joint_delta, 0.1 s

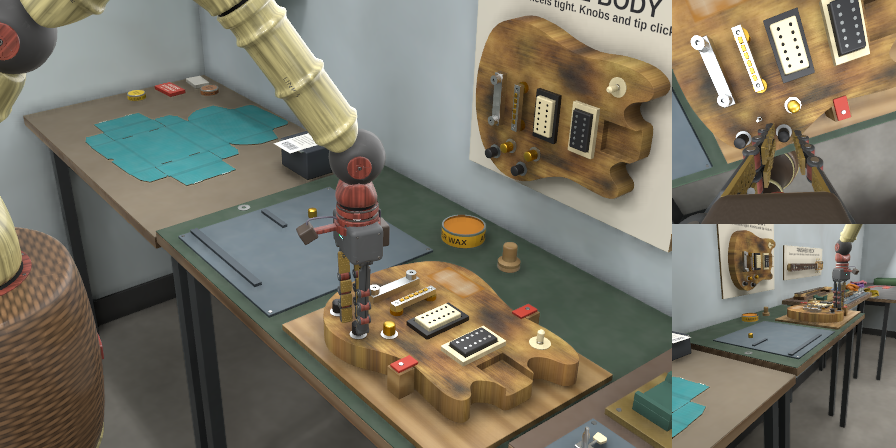R joints 22 37 10 99 0 33 -15, 579 -226 917, 0 0 -100, -13 -99 0, 29. Torso joints 290. Base. Camera 60 -1233 1695, 38 79 -47, 90 -44 -2

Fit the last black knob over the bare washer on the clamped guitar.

R499491497502500511501500 B500500500
